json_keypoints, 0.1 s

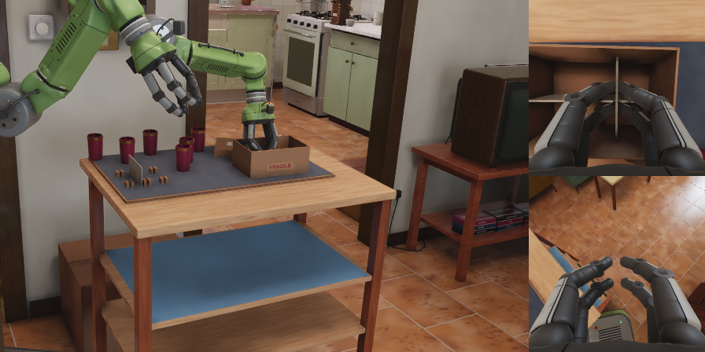R 513 -208 332, 62 -11 -78, -20 -98 -2, 10, tips 18 -13 147, 18 13 146, -18 13 146, -18 -13 146. L 634 382 59, 17 -30 -94, -87 -50 0, 0, tips 18 6 145, 18 -6 145, -18 -6 145, -18 6 145. Base. Camera 725 -1422 618, -4 94 -33, 100 6 6
{"right": {"points": [438.7, -195.1, 425.5, 516.0, -193.2, 332.5, 510.1, -222.3, 331.8], "thumb": [18.4, -13.2, 146.8], "index": [18.4, 12.6, 146.4], "middle": [-18.4, 13.1, 146.5], "ring": [-18.4, -13.1, 146.5]}, "left": {"points": [612.6, 418.7, 171.6, 624.9, 377.3, 59.2, 642.2, 387.3, 59.2], "thumb": [18.4, 5.6, 145.3], "index": [18.4, -6.5, 145.0], "middle": [-18.4, -5.7, 144.6], "ring": [-18.4, 6.5, 144.9]}, "base": [0.0, 0.0, 0.000]}

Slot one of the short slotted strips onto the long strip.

{"right": {"points": [438.3, -194.8, 426.0, 515.5, -192.7, 333.0, 509.6, -222.1, 332.3], "thumb": [18.4, -13.2, 146.2], "index": [18.4, 12.9, 146.5], "middle": [-18.4, 13.0, 147.0], "ring": [-18.4, -13.0, 147.0]}, "left": {"points": [612.0, 416.4, 171.2, 623.9, 375.5, 58.6, 641.2, 385.5, 58.5], "thumb": [18.2, -17.6, 131.7], "index": [18.4, 26.5, 123.5], "middle": [-18.4, 25.6, 124.2], "ring": [-18.4, -26.5, 123.1]}}
